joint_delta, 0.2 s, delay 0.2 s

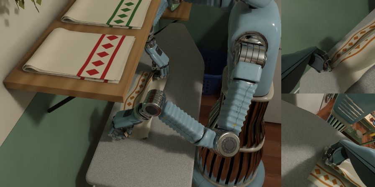R joints 93 35 -82 93 -70 83 80, 429 15 916, 51 -6 -86, -86 9 -51, 0, tips 16 81 125, 25 97 127, 6 99 127, -11 95 122, -28 98 106. L joints 11 46 24 113 52 -91 -2, 469 398 914, -21 3 -98, -97 11 21, 1, tips 17 -82 125, 25 -98 126, 6 -99 126, -11 -96 122, -28 -99 106. Torso joints 372. Camera 216 1100 1832, 19 -70 -69, -97 -22 -4

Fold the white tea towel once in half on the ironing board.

R501495501466502510474499t501504498i500499499m500499499r500500500l500500500 L514501490487495503500499t500499499i499502499m500500500r500499500l500499500
